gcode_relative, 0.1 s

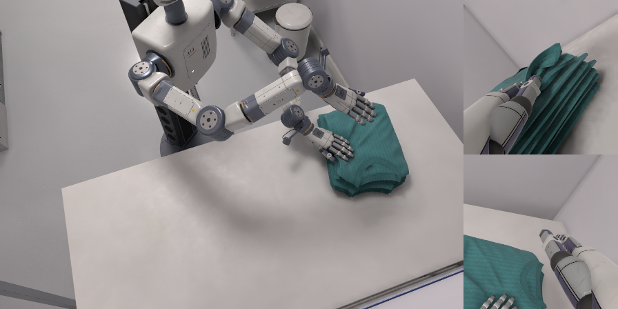R 692 17 339, 0 14 -99, 95 30 5, 29, tips 56 104 74, 27 143 96, 4 154 102, -18 145 97, -40 123 85. L 713 25 16, 44 2 -90, -90 -4 -44, 28, tips 55 -104 74, 27 -141 100, 5 -152 104, -18 -143 99, -40 -120 88. Base. Camera 810 -722 1333, -29 37 -89, 83 56 -4

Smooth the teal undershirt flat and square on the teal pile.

T1 G91 G1 X0.0 Y0.0 Z0.0 A0.0 B0.0 C0.0 S29.7
T2 G91 G1 X1.7 Y-2.4 Z9.0 A0.0 B0.7 C-0.4 S23.8
T2 M100 (index) 0.1 -0.5 -0.9
